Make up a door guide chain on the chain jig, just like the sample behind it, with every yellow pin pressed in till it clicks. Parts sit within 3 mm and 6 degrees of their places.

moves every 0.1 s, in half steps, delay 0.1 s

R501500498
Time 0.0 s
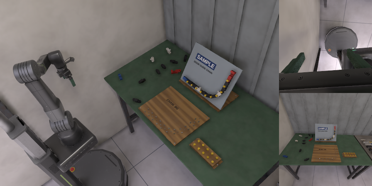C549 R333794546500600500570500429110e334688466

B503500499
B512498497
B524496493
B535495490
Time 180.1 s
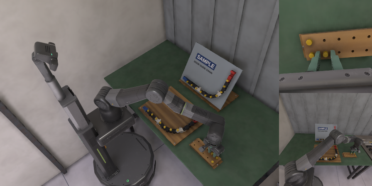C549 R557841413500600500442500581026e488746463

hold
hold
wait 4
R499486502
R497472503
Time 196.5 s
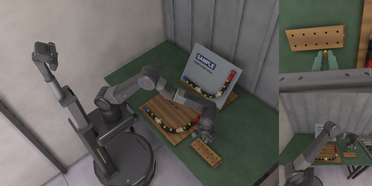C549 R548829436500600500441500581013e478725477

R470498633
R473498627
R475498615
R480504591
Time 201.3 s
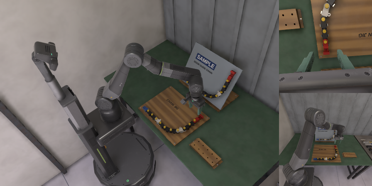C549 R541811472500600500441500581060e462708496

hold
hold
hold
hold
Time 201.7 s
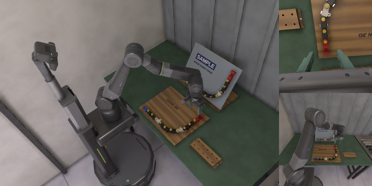C549 R540811472500600500441500581060e462708496

done
